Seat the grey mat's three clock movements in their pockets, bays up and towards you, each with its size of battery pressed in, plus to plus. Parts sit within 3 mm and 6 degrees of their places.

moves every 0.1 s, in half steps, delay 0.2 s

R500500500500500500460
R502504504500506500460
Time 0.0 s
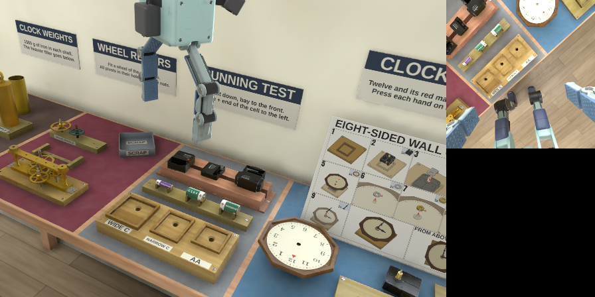C532 R485569375500600500560500420138e410466342

R506510509500512500460
R514518519500526500460
R522528532500540500471
R530540545500556500500
R539550553500568500500
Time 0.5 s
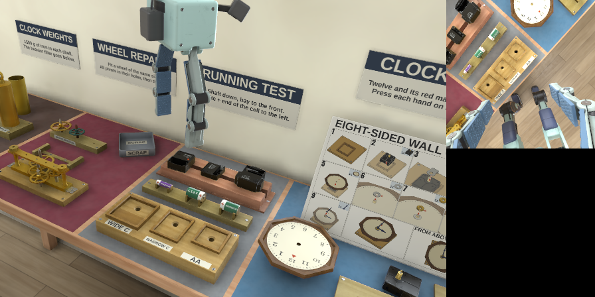C532 R488574380500600500539500408085e415468345

R542556560501576498500
R542556560501580498500
R542556560501582498500
R542556560501580498500
R543556561501580498500
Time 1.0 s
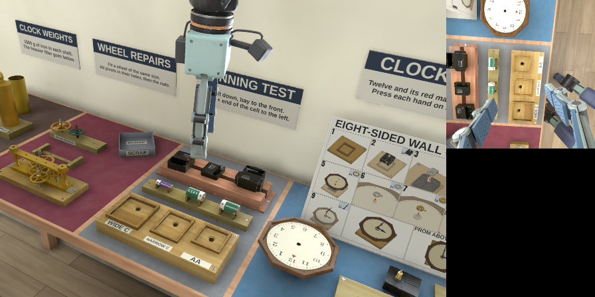C532 R500589397499600500467500406085e430476358

R543556561501580498500
R543556561499580497500
R542556560499580497500
R543556561502580497500
R543556561502582497500
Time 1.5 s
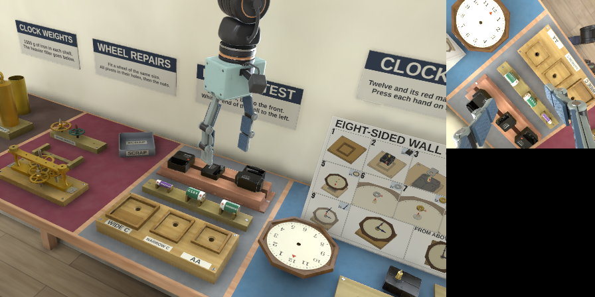C532 R510603412499600499414499448085e442492376

R543554558501580498500
R542554560501578498500
R538552555501572498500
R530542545501558498500
R524528533502544497500
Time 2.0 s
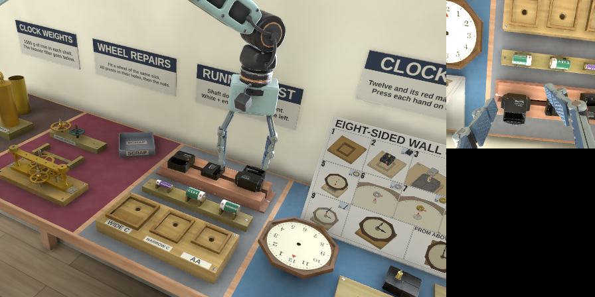C532 R521618428499600499402499520085e450514391

R517520521502530497500
R509510511501516498500
hold
R500500500
hold
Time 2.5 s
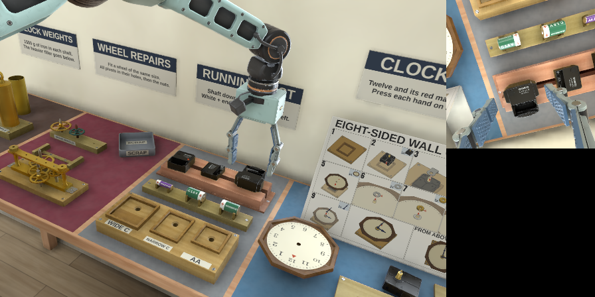C532 R525623433500600500410500543085e452523394

hold
R501506503
R504514505
R505526506
R505536506
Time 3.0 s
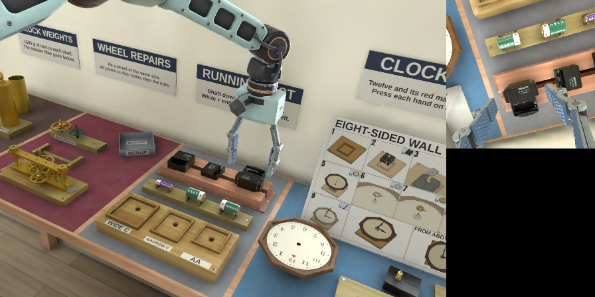C532 R525624434500600500410500543085e453524394

R502536504
R501530503
R500518500
hold
hold
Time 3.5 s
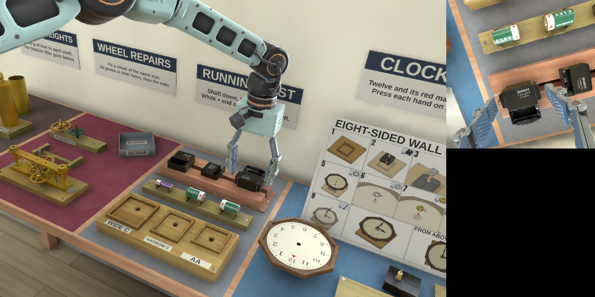C532 R526632435500600500410500543085e455529395

hold
R500500500500500500477
hold
hold
hold
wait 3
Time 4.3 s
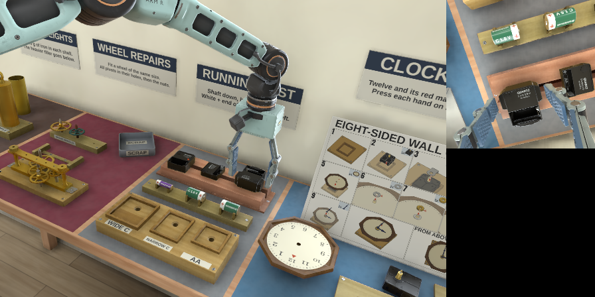C532 R526632435500600500410500543074e455529395

hold
hold
hold
R500484500
R500468500500496500500
R498450499500478500500
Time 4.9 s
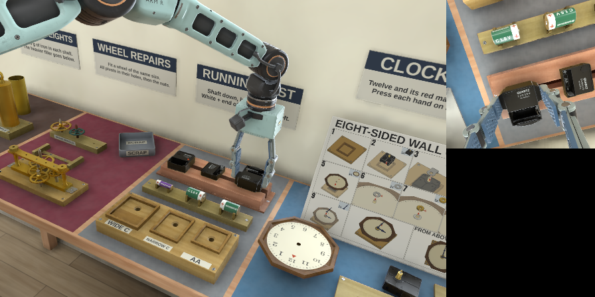C532 R526632435500600500410500543067e454529395

R492444497500458500500
R476452489500438500500
R457468481499424502500
R442484475499418502500
R432496468499416502500
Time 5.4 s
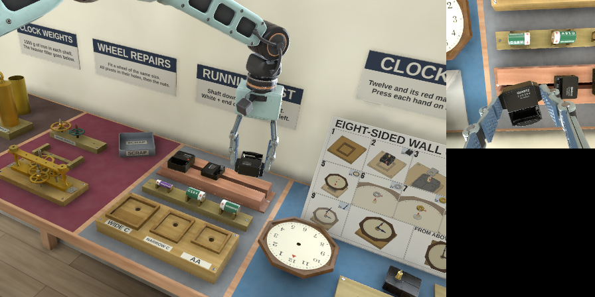C532 R522620433501600500400501507067e450515391

R426500467499414502500
R428498468499414502500
R429500466499414502500
R429500466499414502500
R428500468499414502500
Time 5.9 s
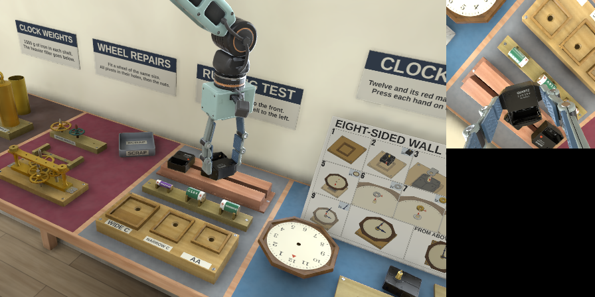C532 R503619424500600501427501432067e442497383

R428498468499416502500
R428498468499416502500
R428500468499416502500
R428500468499414502500
R430500467499416502500
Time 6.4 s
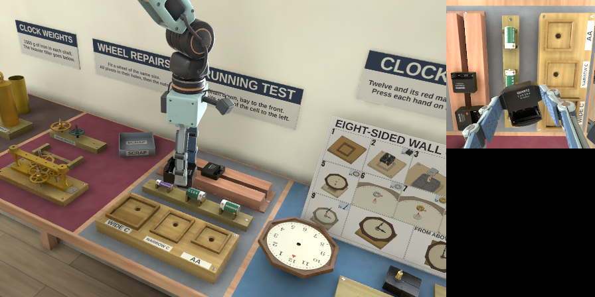C532 R483619415500600501499501400067e436485372

R432504468499416502500
R437510472499416502500e495484468
R454520479499422502500e509496480
R473532486499432502500e521508495
R488532497499452502500e522514503
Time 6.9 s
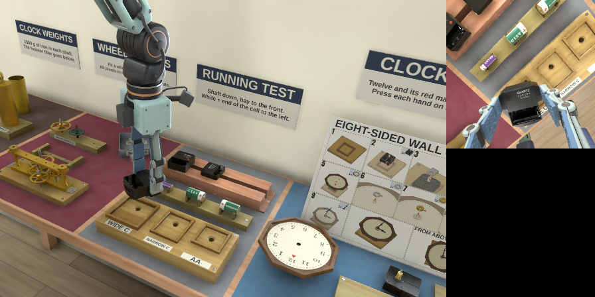C532 R465620407500600500571500430067e434480364

R496524499500470500500
R498510499
R498502499500498500500
R500500500500500500500
hold
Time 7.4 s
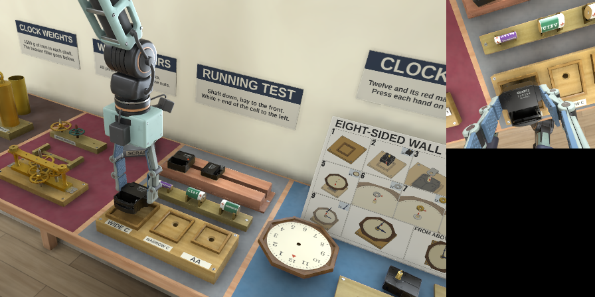C532 R463626405500600500590500456067e437483365

hold
R502508501
R502518501
R502524501
R500522500
R500518500
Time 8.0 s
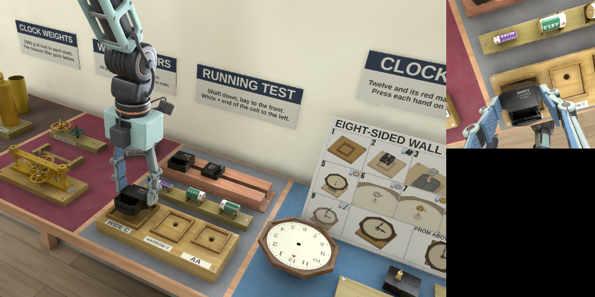C532 R463630406500600500590500456067e439485367

R500512500
hold
R500502500
hold
hold
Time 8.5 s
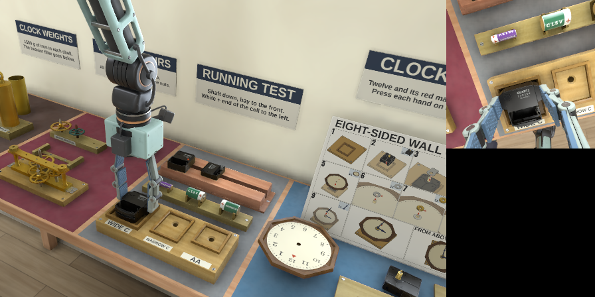C532 R463632406500600500590500456067e440486368

R500502500500500500517
hold
hold
hold
hold
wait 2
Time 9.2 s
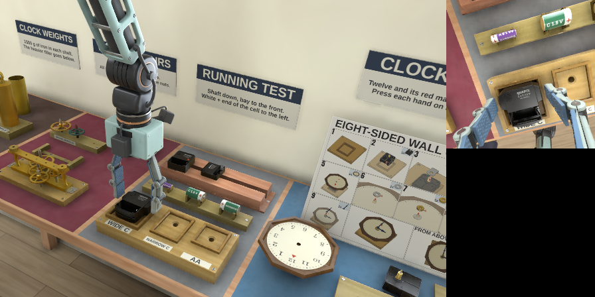C532 R463633406500600500590500456084e441486368

hold
R500486500
R501470503
R505450511500498500500
R512438525500496500500
R524458553500496500500
R535490580500496500500
